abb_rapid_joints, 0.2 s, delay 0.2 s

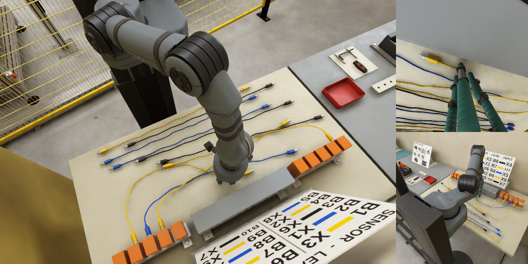R joints 16 -39 69 91 -6 23 -44, 574 112 881, 0 0 -100, 88 -48 0, 30. Torso joints 938. Base. Camera 730 -47 1683, -42 17 -89, 44 90 -4
MoveAbsJ [15.9,-39.0,69.1,91.1,-5.9,22.6,-43.6], vmax, fine, tool0;
g_MoveTo 30.5;
Set_torso [937.5];
Set_base [0.0,0.0,0.0];

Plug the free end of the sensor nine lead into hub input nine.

MoveAbsJ [9.9,-36.9,64.6,90.3,-23.6,35.8,-24.5], vmax, fine, tool0;
Set_base [0.0,0.2,0.0];
